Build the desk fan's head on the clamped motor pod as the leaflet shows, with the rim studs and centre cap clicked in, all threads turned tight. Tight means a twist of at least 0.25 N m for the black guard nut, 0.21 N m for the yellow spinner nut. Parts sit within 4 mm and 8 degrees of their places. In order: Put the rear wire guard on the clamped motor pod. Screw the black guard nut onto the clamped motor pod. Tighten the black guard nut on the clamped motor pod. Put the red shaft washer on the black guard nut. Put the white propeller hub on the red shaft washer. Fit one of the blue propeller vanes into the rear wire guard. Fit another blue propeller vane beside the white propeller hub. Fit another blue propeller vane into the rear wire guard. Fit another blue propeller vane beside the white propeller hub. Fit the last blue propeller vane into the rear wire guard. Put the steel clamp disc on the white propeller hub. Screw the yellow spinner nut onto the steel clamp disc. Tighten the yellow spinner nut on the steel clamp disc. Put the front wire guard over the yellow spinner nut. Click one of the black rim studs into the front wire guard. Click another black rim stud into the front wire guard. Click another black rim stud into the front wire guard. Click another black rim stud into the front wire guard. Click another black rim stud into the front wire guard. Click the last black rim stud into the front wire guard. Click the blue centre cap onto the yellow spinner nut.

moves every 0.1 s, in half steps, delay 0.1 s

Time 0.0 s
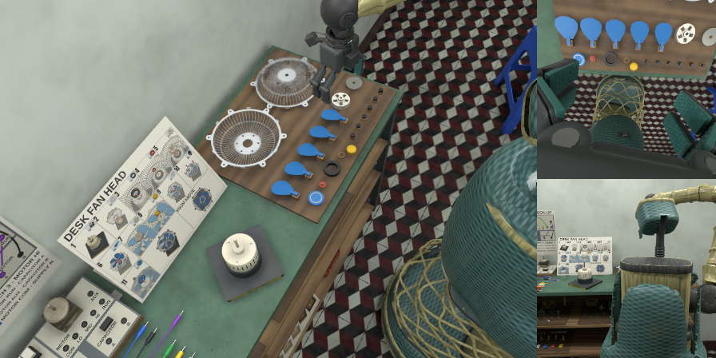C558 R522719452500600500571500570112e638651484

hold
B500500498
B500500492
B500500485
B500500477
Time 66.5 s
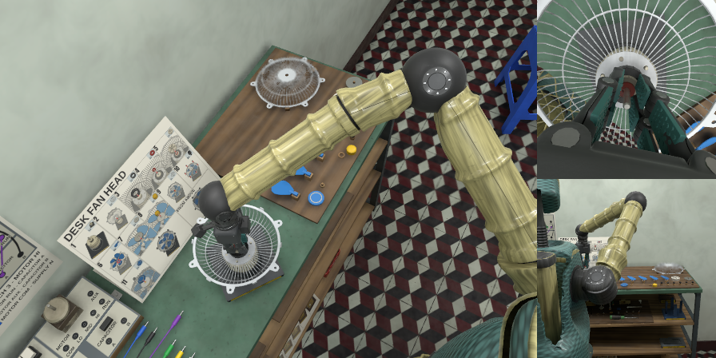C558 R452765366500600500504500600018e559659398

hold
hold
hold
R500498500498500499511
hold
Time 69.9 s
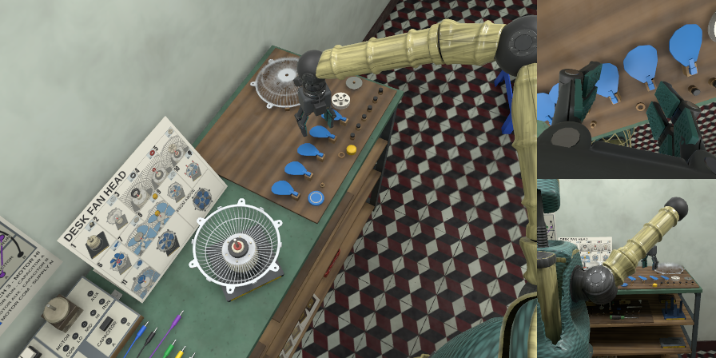C558 R508771466500600499596500528071e610667421

R553522591502534499500e512526516
R554520593502534499500e508528517
R553524591500532500500e506532516
R550522586500532500500e504532516
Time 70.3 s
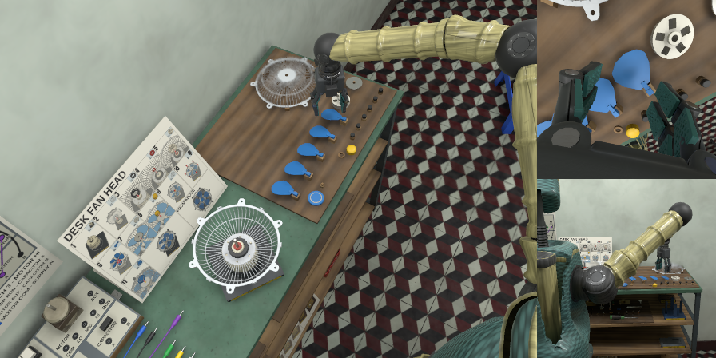C558 R520776487500600500600500503071e613673425

R542518571502526499500e500526515
R529512550502518499500
R515504525502510501500
hold
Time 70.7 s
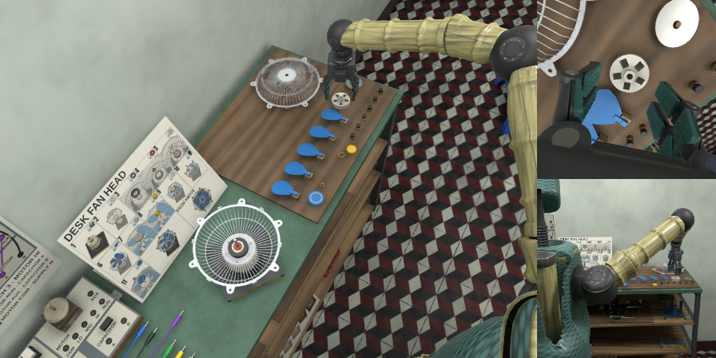C558 R529780503500600499599500483071e613679428

hold
R499498498
hold
hold
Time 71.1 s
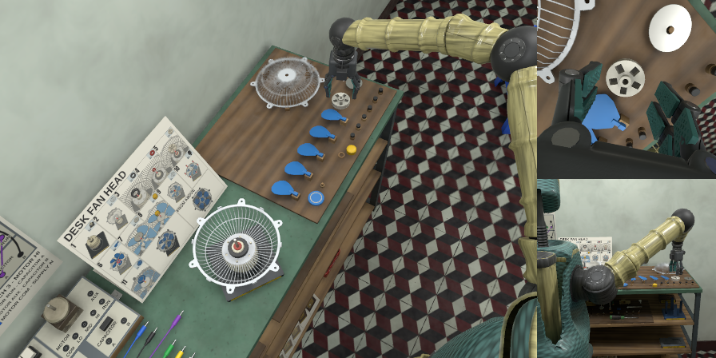C558 R530780504499600500598501482071e613679428

R498498499
R497498497
hold
hold
hold
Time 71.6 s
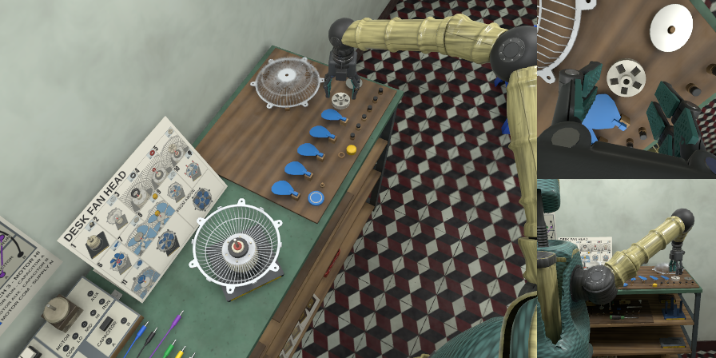C558 R530780504499600500598501482071e613679428

R498520499
R498540501501500498500
R498548501
R500542500
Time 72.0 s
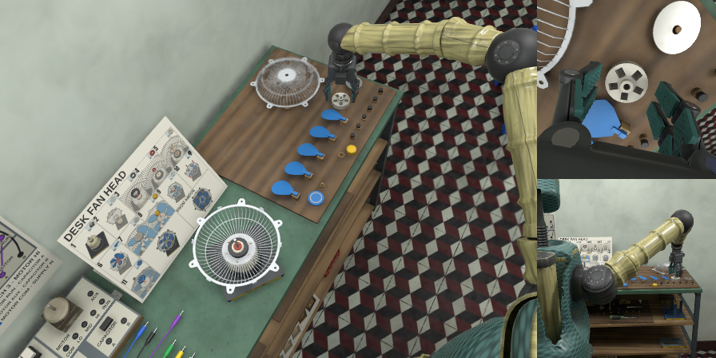C558 R529786504500600500598500482071e611681429

R501524498
R501508498
hold
R501498498500500500460
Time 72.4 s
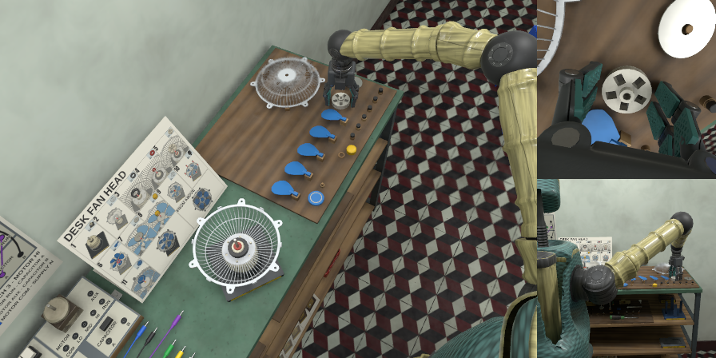C558 R530791504500600500598500482071e610683430

R501498498500500500460
R499498498500500500460
R498500499500500500460
R500500500500500500490
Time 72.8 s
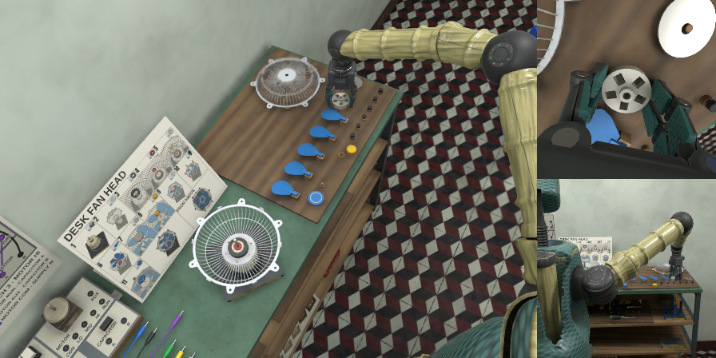C558 R529791504500600500598500482057e610683430

R501500498500500500490
R501500498500500500490e506506502
hold
hold
hold
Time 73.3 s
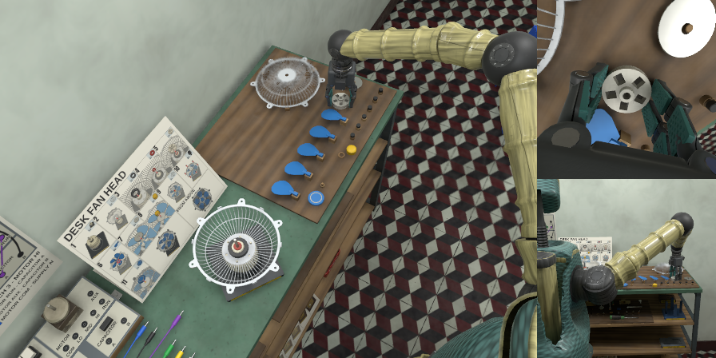C558 R530791504500600500598500482057e611684430

hold
R498484499
R498468499
R497454495500498500500
R493450488500496500500
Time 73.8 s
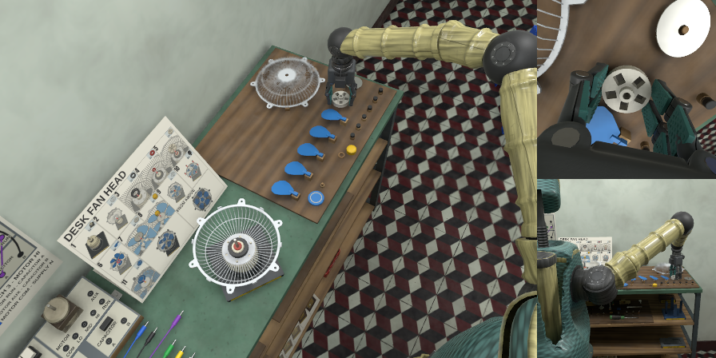C558 R529788504500600500598500482057e611682429

R486460475500490500500
R480474463500484500500e506482493
R470480447500478500500e504482493
R461480434500472500500e501478490
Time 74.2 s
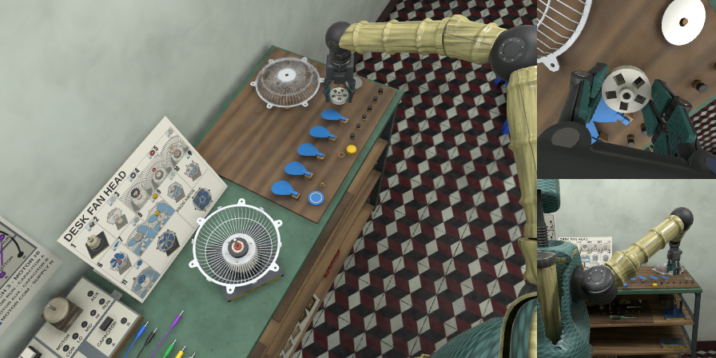C558 R527780499500600500599500489057e612677427

R456478424500468500500e498476487
R451476417498464499500e494474486
R452478415498464499500e491476487
R450478414498464499500e491478487
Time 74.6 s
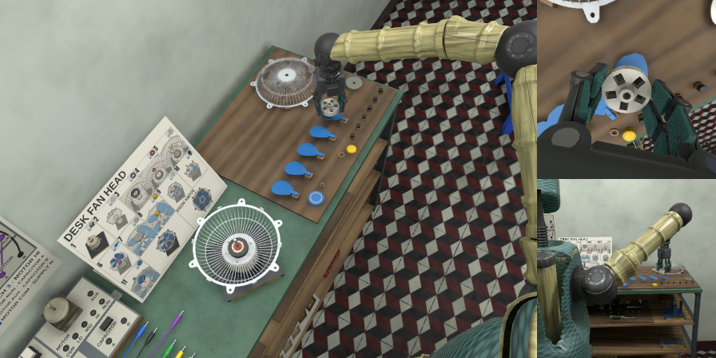C558 R518775483500600501599500513057e612672424

R450478414498462499500e489480486
R450476414500462500500e487480486
R452476415500464500500e485480487
R452476415498464501500e481482488
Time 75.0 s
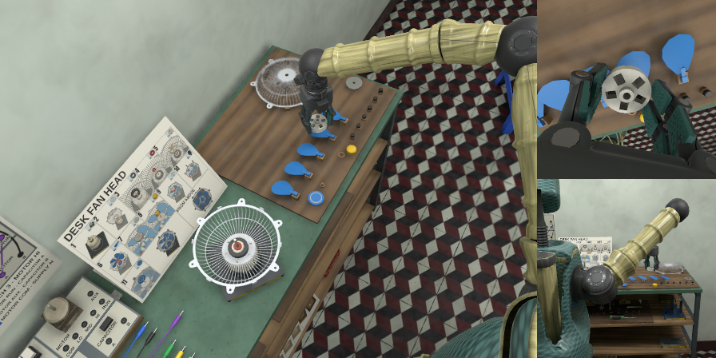C558 R507771464500600501591499541057e609667421

R450478414498464501500e479484487
R450478414498464499500e476488489
R450478414500462500500e472486488
R451478417500462500500e472486488
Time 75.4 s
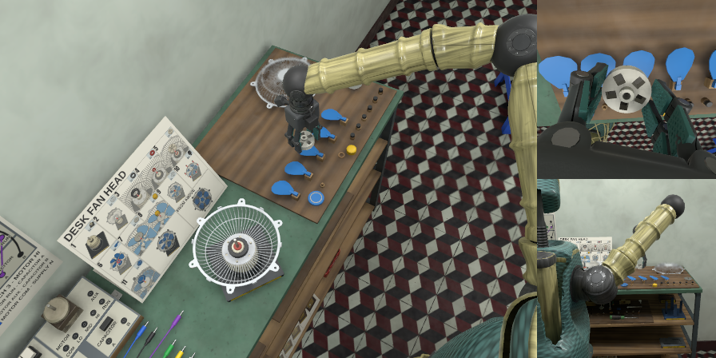C558 R497766445500600500577500564057e605663418

R452478415498464499500e469488487
R452478415498464499500e469490487
R450478414499462502500e467490486
R450478414499464502500e463490485
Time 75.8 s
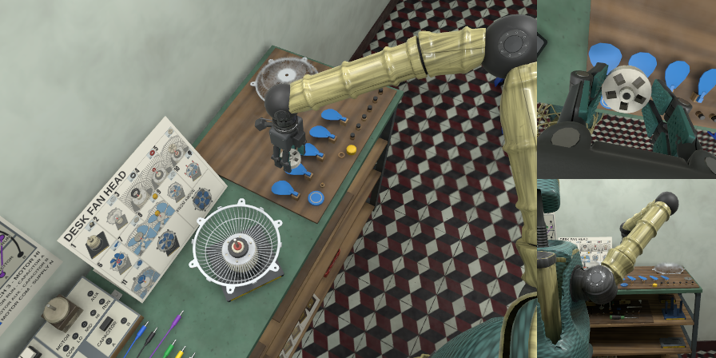C558 R486761427500600500556499583057e598660415

R452478415498464499500e461492484
R452478415498462499500e459494484
R450478414500462500500e457494483
R452478415500464500500e456496481
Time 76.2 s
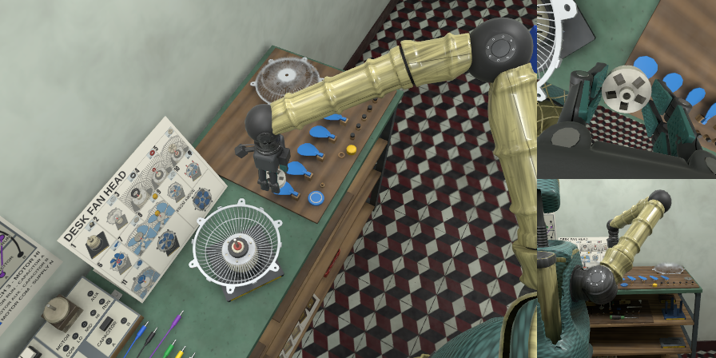C558 R477757411500600500533500594057e589658411

R452480415499464502500e454496480
R450482414498464501500e452498480
R450484416498464499500e448500478
R451488417500464500500e448504478
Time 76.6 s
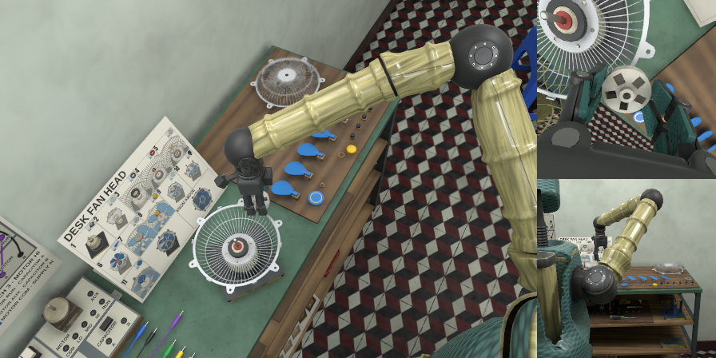C558 R465752389500600500502500600057e578656406

R453490418500464500500e450504479
R458492423499466502500e452506480
R467500442498476501500
R479508465498486499500
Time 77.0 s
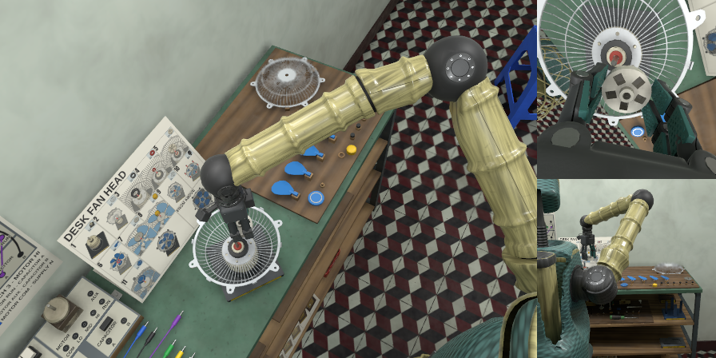C558 R455750372500600501475499597057e567657401

R492506485500494500500
R499502496
R501498498499500502500
R500500500
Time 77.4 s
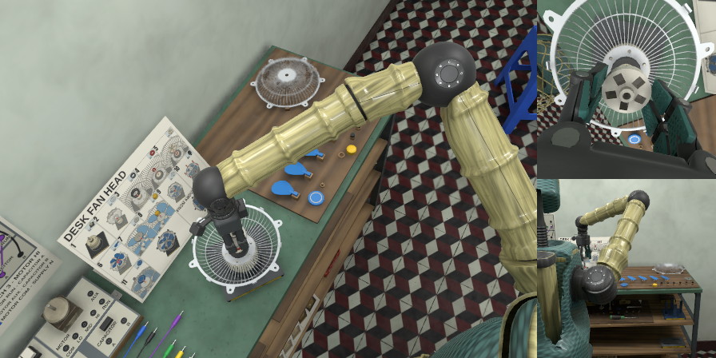C558 R453751367500600500469500595057e563658399

hold
hold
hold
R501500498
R498506499
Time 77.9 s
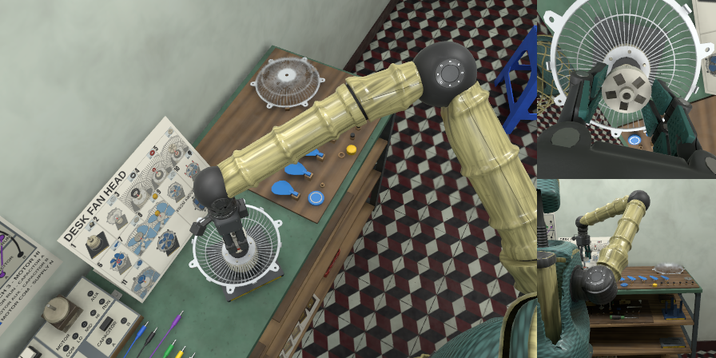C558 R453751367500600500469500595057e563658400

R496508499501498498500
R497508497
R497506497500500500500
R499504498
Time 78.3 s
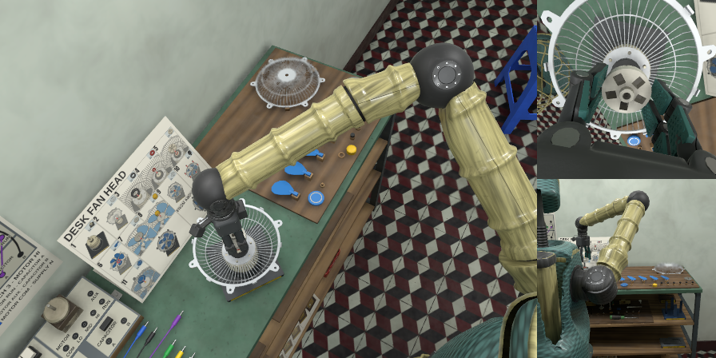C558 R452753367501600500468500595057e562659399

R500506500
R500510500
R500512500
R500510500
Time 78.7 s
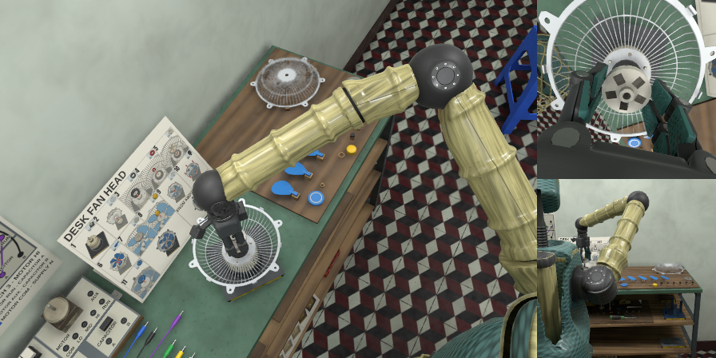C558 R452754367500600500468500595057e561659399

R500508500
R500508500
R500510500
R500510500
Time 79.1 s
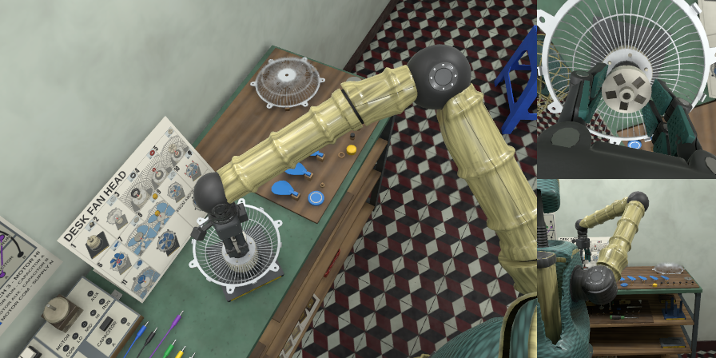C558 R452757367500600500468500595057e561660399

R498510499e498508506
R498510499e498508506
R500510500e497506503
R500510500
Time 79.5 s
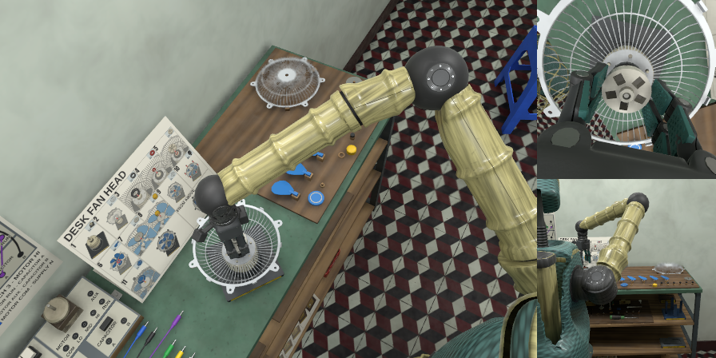C558 R452759367500600500468500595057e560661400

R500508500
R500508500
R498510499
R498510499
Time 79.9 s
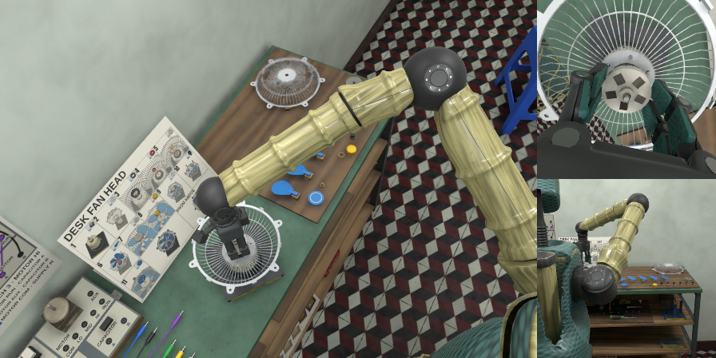C558 R452761367500600500468500595057e560662401

R500510500
R498510499
R498508499
R500500500
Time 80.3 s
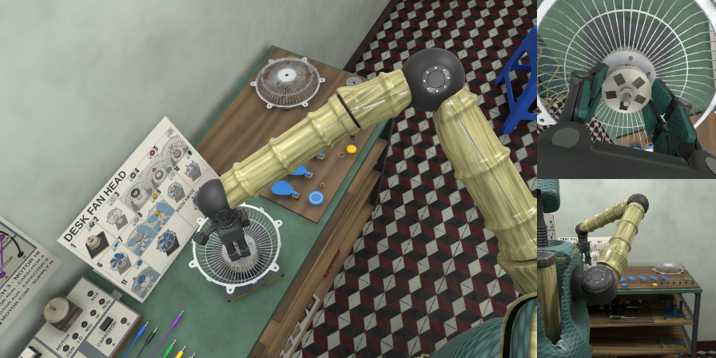C558 R452763367500600500468500595057e559662401

hold
hold
hold
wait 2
R498500499500500500511
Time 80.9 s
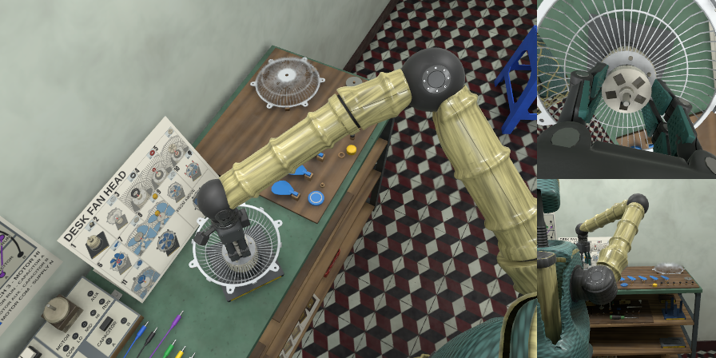C558 R452763367500600500468500595057e559662401

hold
hold
hold
R501498498
R502480501
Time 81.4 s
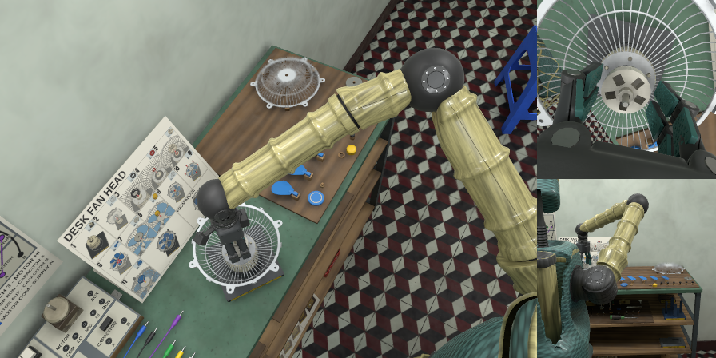C558 R452763367500600500468500595068e559662401

R505456506499504502489
R517448520498512508500
R530456538499520512500e565480521
R539474551498526514500
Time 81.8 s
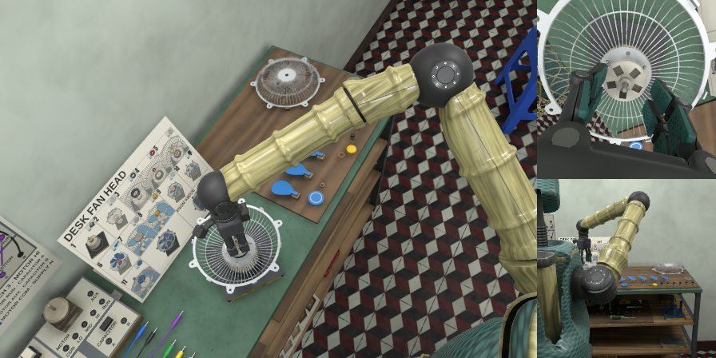C558 R453756368498600499472500596057e564658401

R543490559497528518500
R549500567498534520500
R557506577500540523500e602490528
R561514583501540525500e601492524
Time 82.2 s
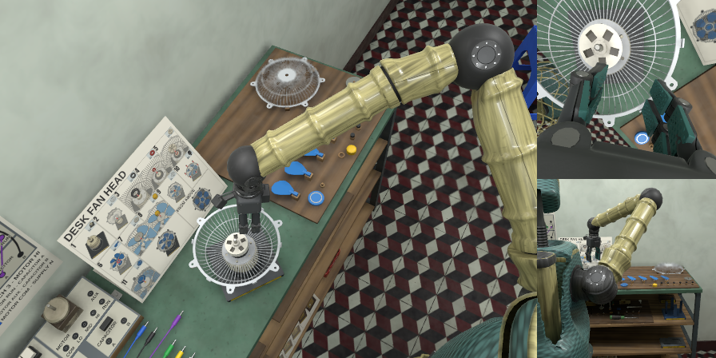C558 R461753379486599499491500600057e582655406

R561524583503540526500e595486511
R557532577505540524500e575480499
R554542572506540521500e555478491
R552554572509536519500e533478487
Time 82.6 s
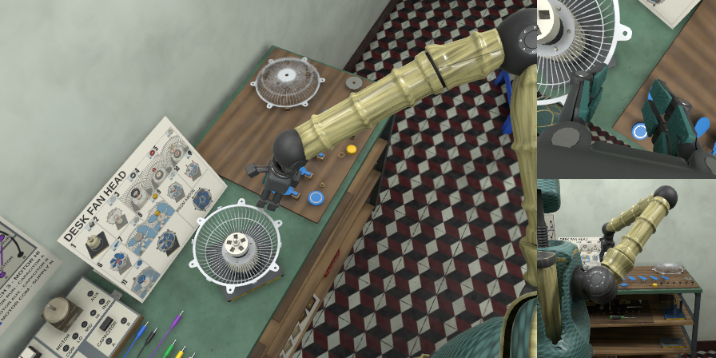C558 R476758399467594508525500597057e603652410

R547564566509532517500e511478483
R539558551509526513500e494482484
R529544538507520510500
R515524521505512506500
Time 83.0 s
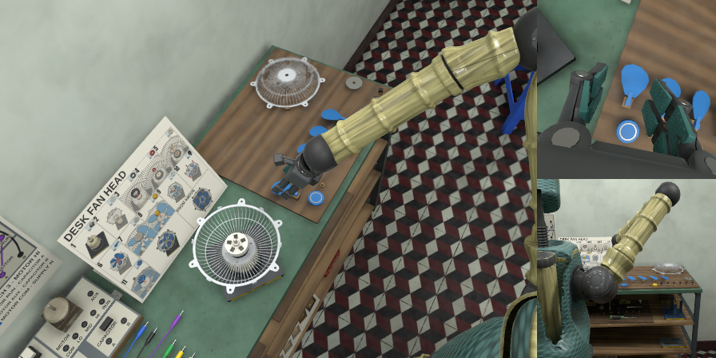C558 R486770414458588522548500588057e607649407

hold
hold
hold
R498524499500500500460
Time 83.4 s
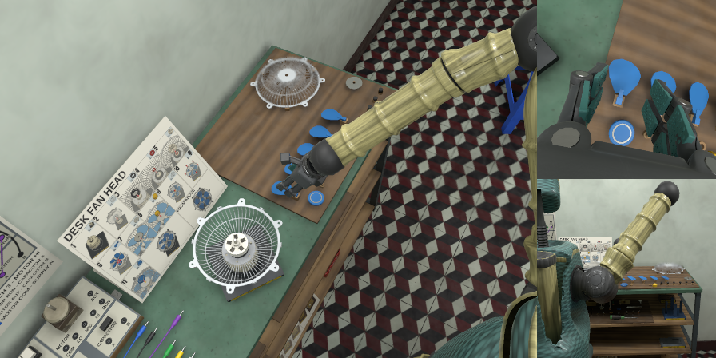C558 R488773416457587526552500585057e606648407

R499548502500502500460
R498556501502502499464
R498546499
R501526498
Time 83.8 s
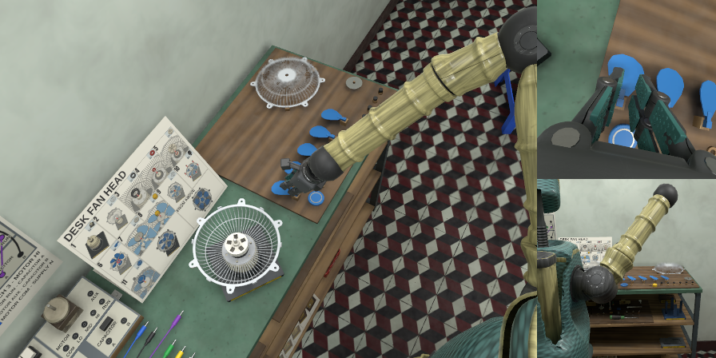C558 R488782417458587527553500585017e601651409

hold
hold
R500500500
R500500500500500500483
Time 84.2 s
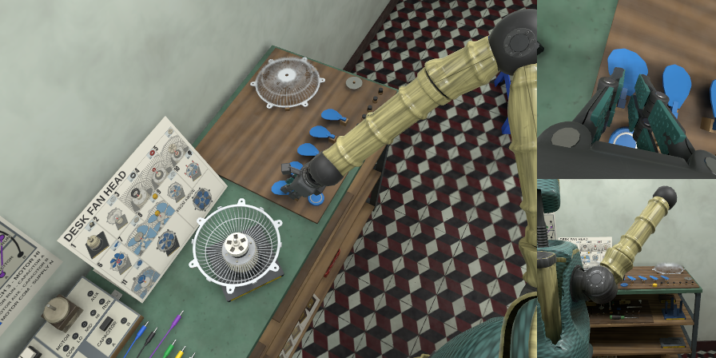C558 R488785417458587527553499585017e600653410

R500500500
hold
hold
hold
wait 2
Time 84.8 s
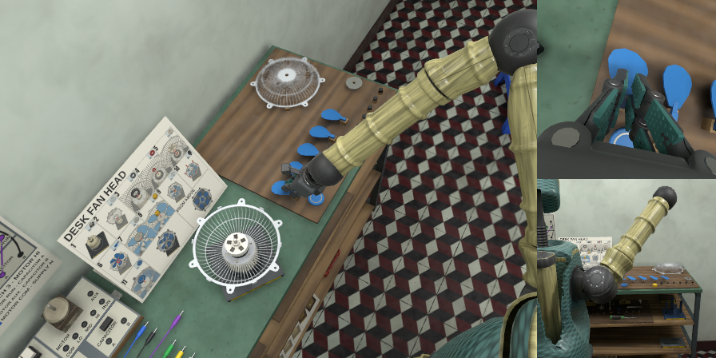C558 R488785417458587527553499585008e600653410

hold
hold
R502500501
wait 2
R500490500
R500480500
R500472500500500500500
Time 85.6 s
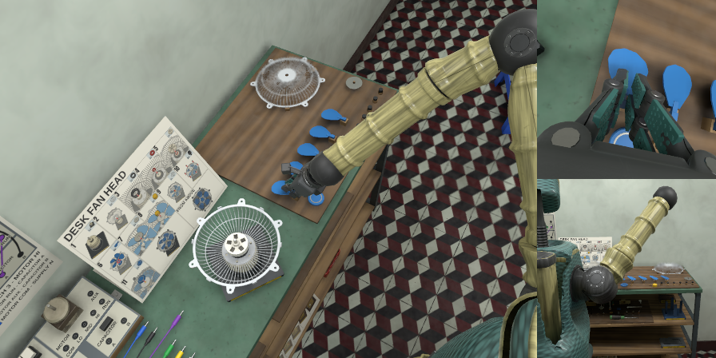C558 R488785417458587527553500585008e600653410

R501468498
R494462492501498498500
R483454480501496496500e502476480
R468442466499494496500e495476476
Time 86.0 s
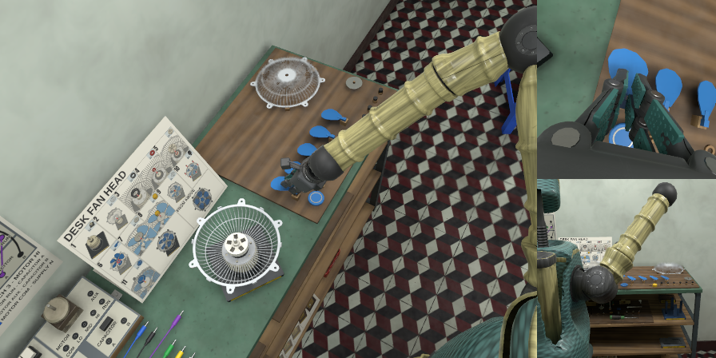C558 R488778416458587527553499585008e602649407

R459432457500492494500e489472472
R453428449500490492500e483476474
R448428443500488494500e480482477
R443436439500488494500e471486479
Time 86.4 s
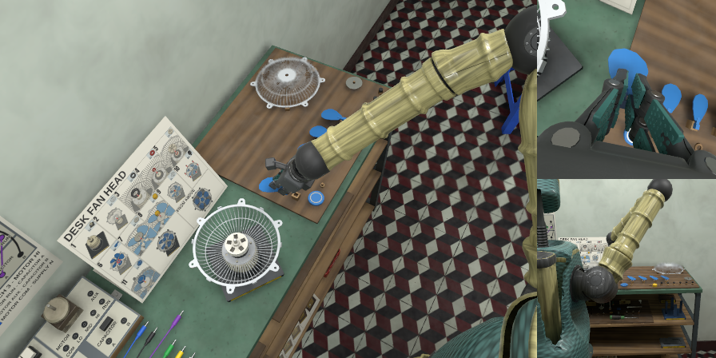C558 R481766409460588525549497587008e600643401

R438448434502486492500e456490479
R431462430503484490500e442496479
R428472427501484490500e432498476
R428482425501486490500e426502474
